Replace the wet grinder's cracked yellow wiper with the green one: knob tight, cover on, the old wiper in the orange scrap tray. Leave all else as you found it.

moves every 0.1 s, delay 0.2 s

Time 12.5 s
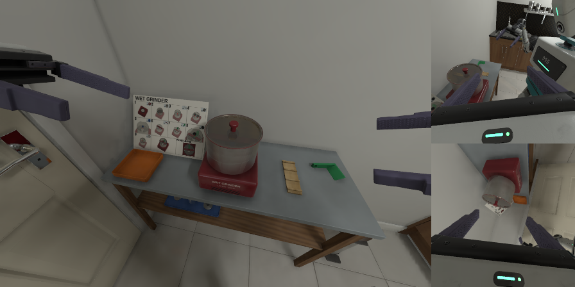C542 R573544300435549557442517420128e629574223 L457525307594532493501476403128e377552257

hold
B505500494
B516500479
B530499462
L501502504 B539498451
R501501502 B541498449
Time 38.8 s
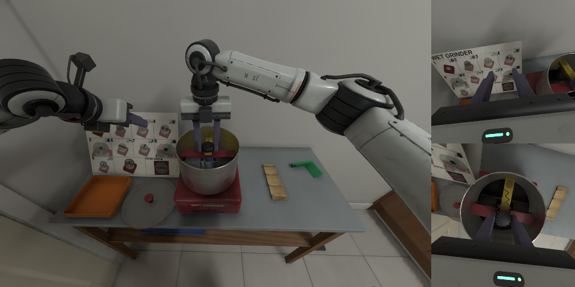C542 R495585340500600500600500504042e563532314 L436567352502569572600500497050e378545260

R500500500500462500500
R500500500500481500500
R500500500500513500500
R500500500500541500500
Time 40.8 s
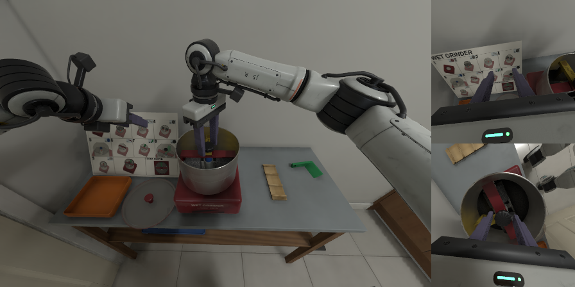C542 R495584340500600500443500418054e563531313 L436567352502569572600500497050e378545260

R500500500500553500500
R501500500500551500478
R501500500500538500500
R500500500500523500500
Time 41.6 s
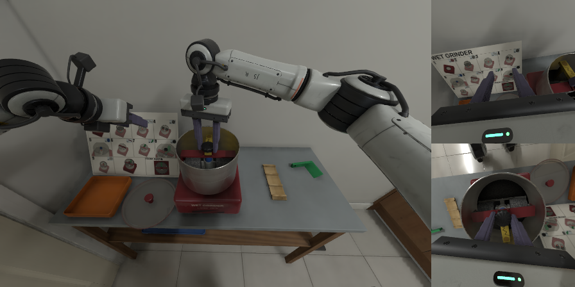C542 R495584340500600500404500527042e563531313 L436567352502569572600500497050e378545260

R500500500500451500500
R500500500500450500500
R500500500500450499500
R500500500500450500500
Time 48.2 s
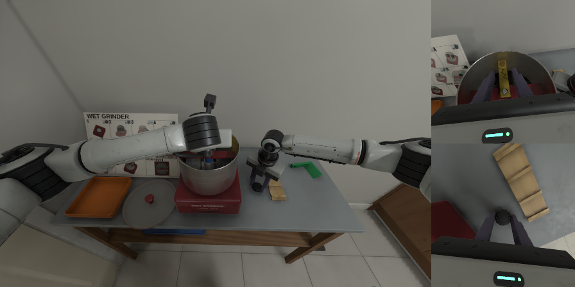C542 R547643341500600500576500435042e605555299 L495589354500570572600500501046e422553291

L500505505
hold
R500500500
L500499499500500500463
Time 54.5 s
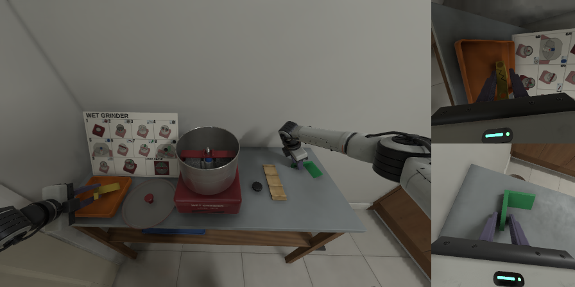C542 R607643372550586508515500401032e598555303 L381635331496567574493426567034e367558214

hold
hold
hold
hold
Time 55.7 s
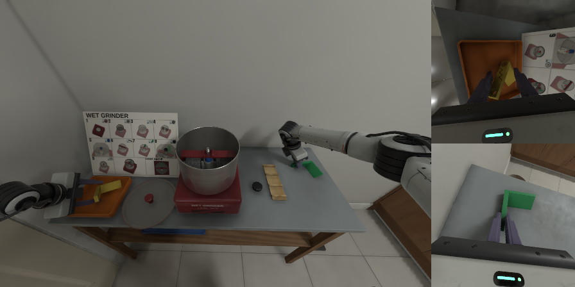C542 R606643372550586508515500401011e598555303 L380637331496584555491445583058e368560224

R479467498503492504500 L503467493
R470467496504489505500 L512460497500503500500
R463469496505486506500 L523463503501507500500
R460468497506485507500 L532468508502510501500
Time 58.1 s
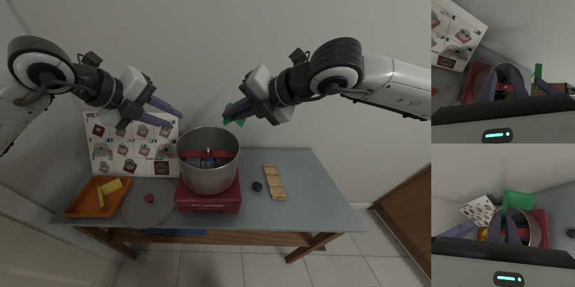C542 R507558349444563555571570493011e616531291 L473559348547569556571433522035e389554271

R491498496501497502500 L539473507506512501500
L524483504504508500500
L507494501
R500500500
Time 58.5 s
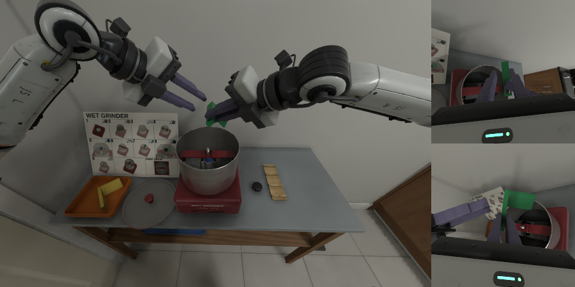C542 R497556344435557550567575502011e613532294 L490547351556565552575434502035e400547282

L499500500501500500500
hold
L501502501
L508512506
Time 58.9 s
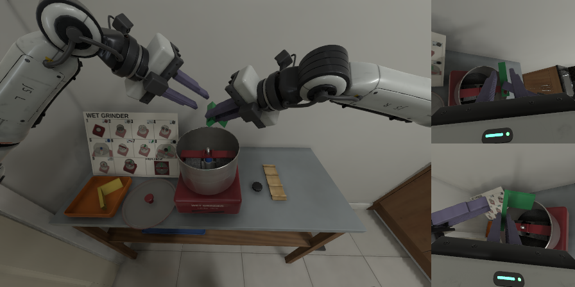C542 R497556344435557550567575502011e613532294 L491546351557564552575434500035e401547282

L515521511
L515519512
L512514509
L509511508500500499500
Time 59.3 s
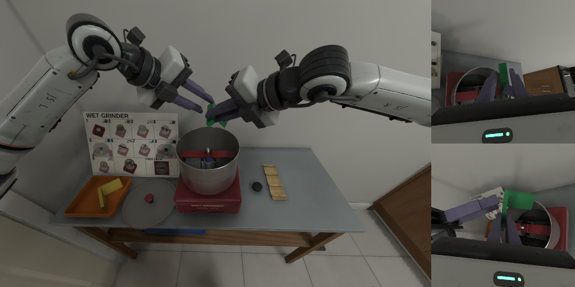C542 R497556344435557550567574502011e613532294 L494551354557564552575434500035e403549283

L508510508
L505506505
hold
hold
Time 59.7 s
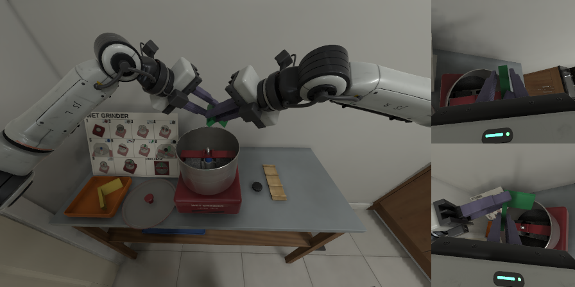C542 R497556344435557550567574502011e613532294 L499557358557564552574433500035e407552285

L500500500500500500474
hold
hold
hold
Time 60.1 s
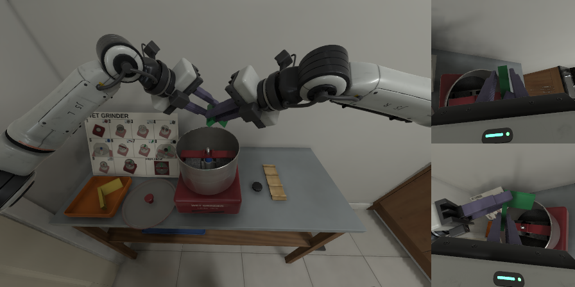C542 R497556344435557550567574502011e613532294 L499557358557563552574433500035e407552285

hold
L499500500
hold
hold
R501500500500500500515
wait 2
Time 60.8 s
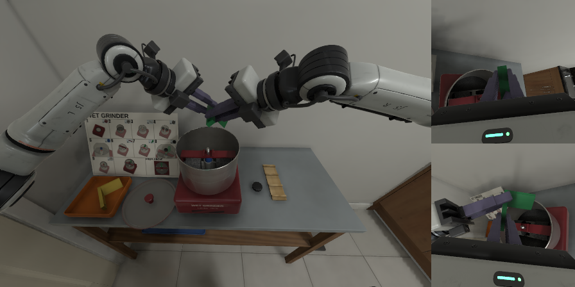C542 R497556344435557550567575502011e613532294 L499557358557563552574433500023e407552285

hold
hold
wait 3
R504496497
R512489490
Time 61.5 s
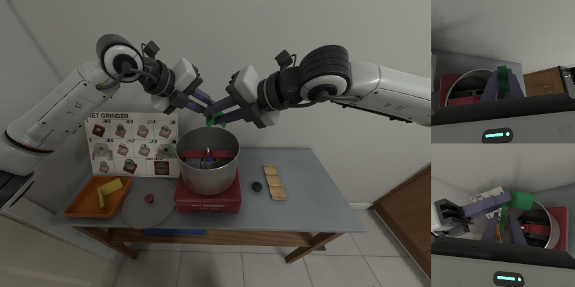C542 R497556344435557550567575502026e613532294 L499557358557563552574433500023e407552285

R521487486500500499500 L500500500500500504500
R528491486499500497500 L499500500500500512500
R533505490497500493500 L497499500500500517500
R537522496494499488500 L497496499500500518500
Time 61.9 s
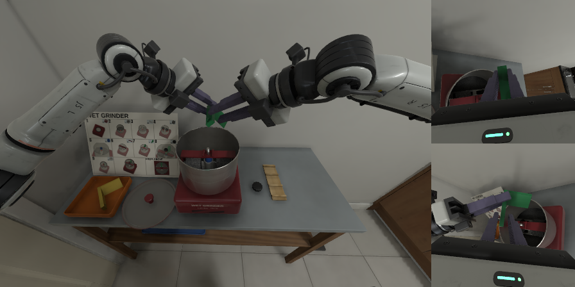C542 R502552340435557550567574502026e617531290 L499557358556565552576435500023e408551286

R537534500492498485540 L496495499500500518500
R536539501492498485540 L497495500500501518500
R534542501492498486540 L497497499500501517500
R532543500491497486535 L496500499500500517500
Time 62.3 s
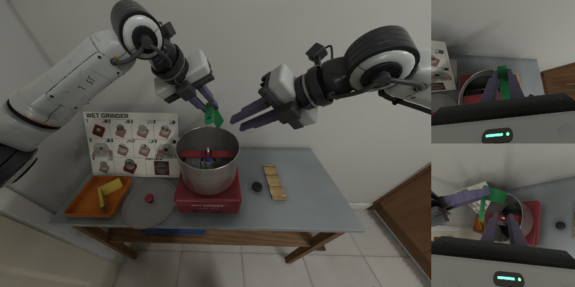C542 R518560338445571544578562498026e623532283 L498556358537577552590457500023e415539290

R528544501491497486500e499502502 L496503499500500518500
R524546502492496486500 L496505499499500518500
R521547501492495487500 L496515500499500515500
R519548501492495487500 L497531501500500510500
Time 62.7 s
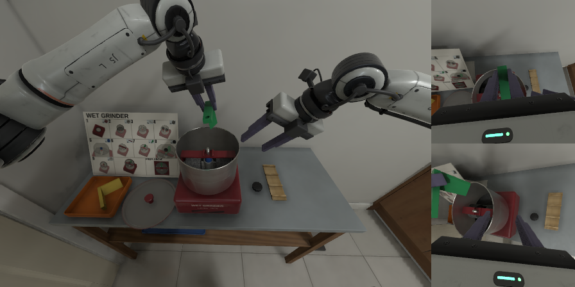C542 R532579338460586532590544495070e624534282 L496556357515585551599483499023e424529292

R516548502492494487500 L498541502500500505500
R513548502492494488500 L499542503
R512548503493494489500 L500539505
R511548503494493489500e482508518 L500534506
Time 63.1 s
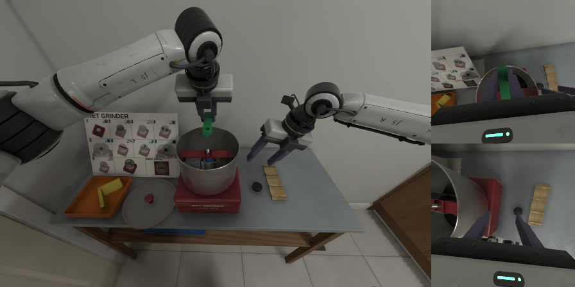C542 R540601339475595517597525499070e620538287 L495568358501586550600500499023e429531293

R510548503494492488500e478508520 L500524505500500500500
R509547503494492488500e474514521 L500511503
R506537502496494491500
R503517501499497496500
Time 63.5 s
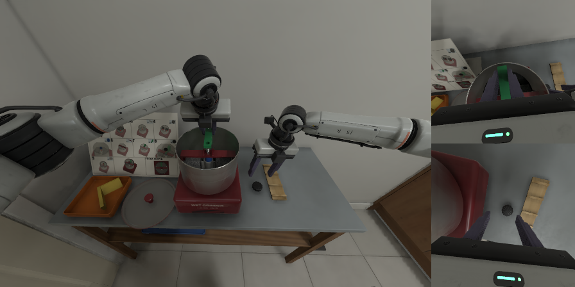C542 R546622340492600505599508508070e612542295 L495582360500587550600500499023e428538294

hold
hold
hold
L500500500
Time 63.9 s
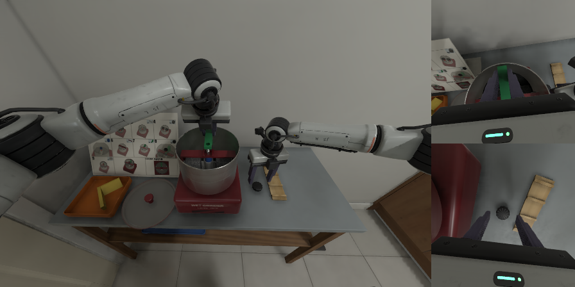C542 R547632341500600500599500514070e607546299 L495583360500586550600500499023e428539294

L500502501499501501500
L501504501
L501504500
L500504500
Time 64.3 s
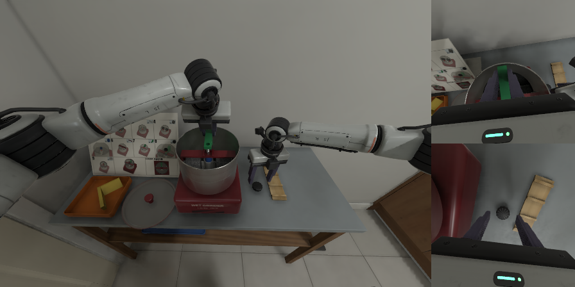C542 R547632341500600501599500514070e607546299 L495583360500587550600501498023e429539294

L499505500
L499506500
L500505500
L500504500
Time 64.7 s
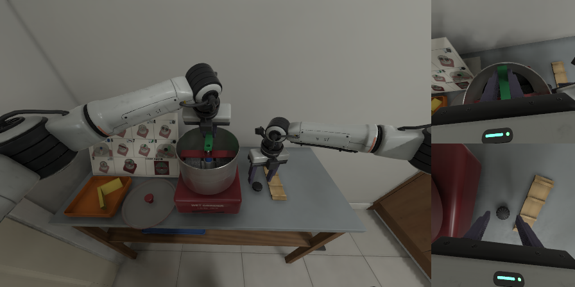C542 R547632341500600501599500514070e607546299 L495585361500587550600501498023e429540294

L500504500
L500505500
L500505500
L500504500
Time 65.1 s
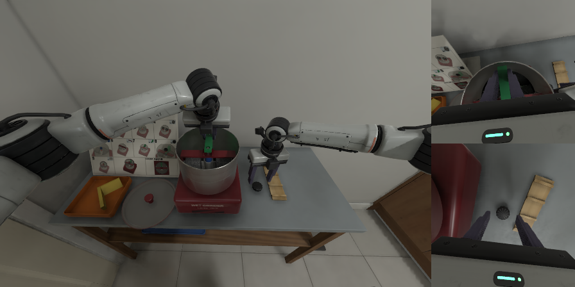C542 R547632341500600501599500514070e607546299 L495588361500587549600501498023e429541294

L500504500
L500505500
L500505500
L500504499
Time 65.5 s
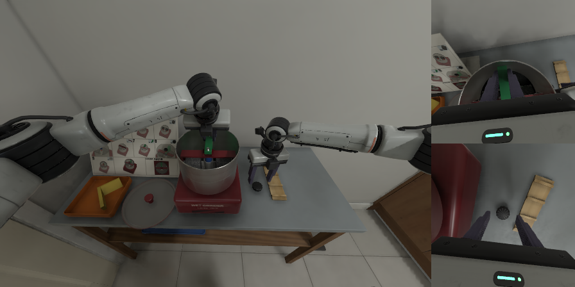C542 R547632341500600501599500514070e607546299 L495590361500587550600501498023e428542294

hold
L500500500
hold
hold
R500516499499500499486 L501500500500500500513
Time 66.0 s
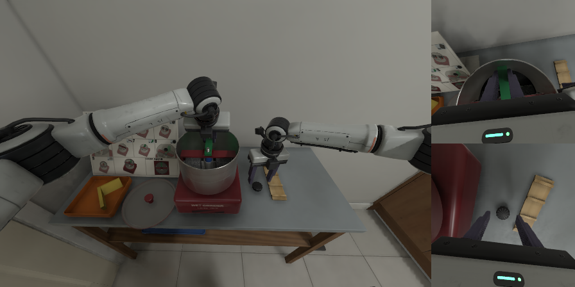C542 R547632341500600501599500514070e607546299 L495591360500587550600501498023e428543293

R500531498
R500530499 L500500500
R500520500
R500511500
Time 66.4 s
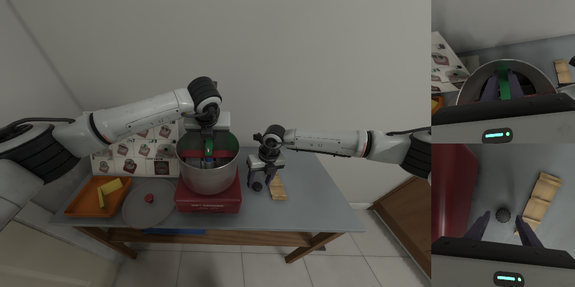C542 R547640340501600499599499514061e606549299 L495591360500587549600501498023e429543293

hold
hold
R500499500500500500474
hold
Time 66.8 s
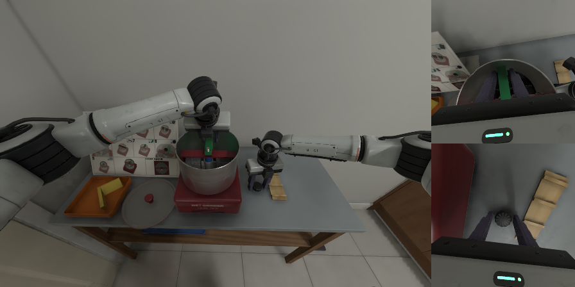C542 R547644340501600500599499514056e604551300 L495591360500587550600501498036e428543294

R500500500
hold
L500498499
L500490496
L500479492
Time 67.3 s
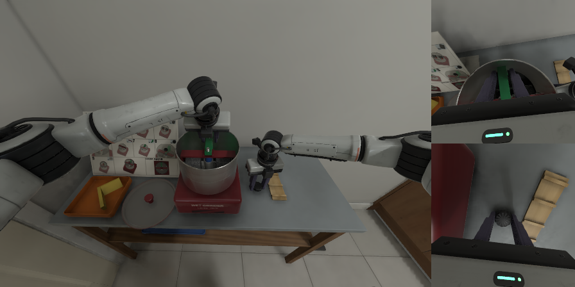C542 R547644340501600500599499514043e604551300 L495591360500587549600501498036e428543294

L500468489
R500497500 L497461488
R500483500 L485463488501501500500
R500467500500500501500 L470470488503503500500
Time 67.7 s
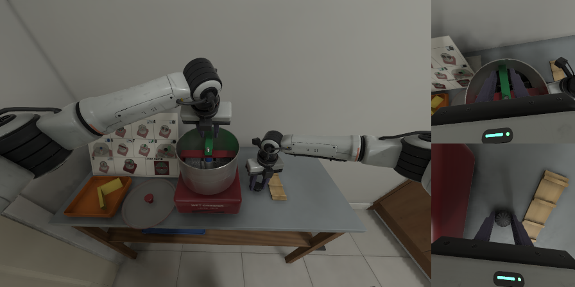C542 R547644340501600500599500514043e604551300 L495582357500587550600501498036e428538293

R498456500499497502500 L458481489505504500500
R497451501499495502500 L453491489505505501534
R497450502499494502500 L452500489505507501500
R496449501499493501500 L453507488505509501500
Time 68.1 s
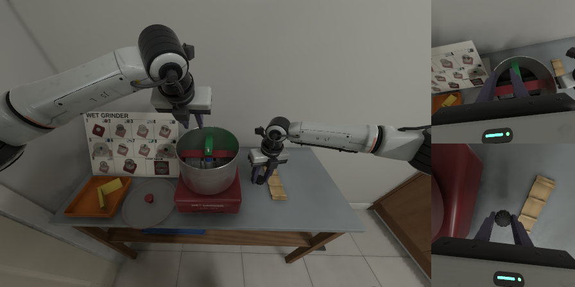C542 R547631340499600500599501516043e607546299 L483569352502584554600501494036e414534290

R495448501500493500500e499477501 L455516487505510501500
R493448501500492500500 L460525486505511501500
R491450501499492499500 L467532484505512501500
R488451501499492498500 L472537483504512500500
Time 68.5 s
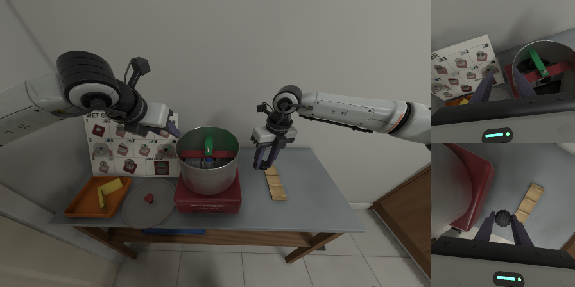C542 R545609341497600499597503526043e609537298 L462572346509579560598503481053e391540275

R483452501500491498500 L476540483503511499500
R478454501500490498500 L479542482503510498500
R471459501500488498500 L481542481503509498500
R464465500500487498500e464478513 L481542481503509498500
